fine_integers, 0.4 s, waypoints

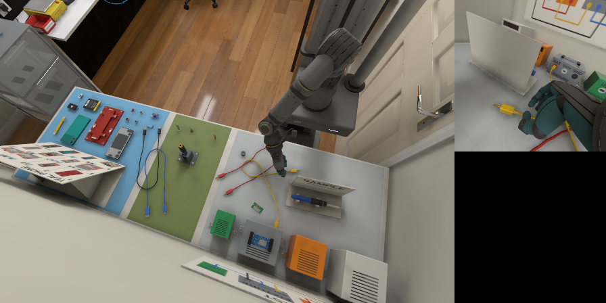R 414 -49 27, -7 43 -90, 99 16 0, 4, tips 15 27 90, 15 51 92, 5 37 62. Base. Camera 729 -140 900, -34 -18 -92, -31 95 -7
41374,-4927,2734,-17921,-21073,-4134,434,1478,2716,9036,1492,5127,9155,537,3694,6247,0,0,0

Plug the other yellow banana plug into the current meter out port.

41225,-3607,-137,-17852,-21138,-4121,0,1473,2919,8996,1507,4951,9127,541,3723,6240,24,-12,0
